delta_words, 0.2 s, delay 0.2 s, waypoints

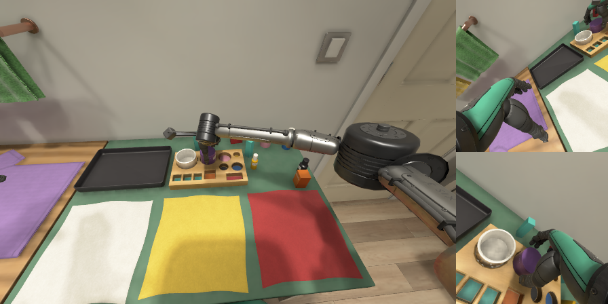R -75 438 448, -2 100 5, -9 -5 99, 71, tips 15 3 124, 24 90 125, 7 90 125, -10 41 66, -21 39 60. L -453 271 142, -1 100 -1, 9 -1 -100, 96, tips 15 12 123, 21 -106 124, 4 -106 125, -13 -107 122, -28 -104 102. Base. Head -5 36. Camera 1281, 1 70 72, 100 -1 0

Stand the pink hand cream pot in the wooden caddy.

R right 1 up 15 tipright 1t500500500i500500500m500500500r500500500l500500499 L right 0 tipaway 0 B500500500 E501495
